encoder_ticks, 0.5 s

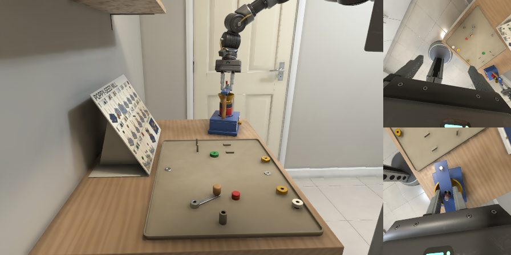R joints 64 113 -103 93 -43 26 -150, 172 -696 1061, 24 24 -94, 70 -72 0, 28. L joints 154 -13 -132 87 -26 64 -156, 454 -50 1431, 0 0 -100, 0 -100 0, 110. Torso joints 935. Base. Camera 876 193 1275, -48 -81 -34, -86 51 -1
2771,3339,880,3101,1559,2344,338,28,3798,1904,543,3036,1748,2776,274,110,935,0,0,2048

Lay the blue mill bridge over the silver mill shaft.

2775,3332,861,3096,1576,2342,339,15,3798,1904,543,3037,1748,2775,274,110,935,0,0,2048
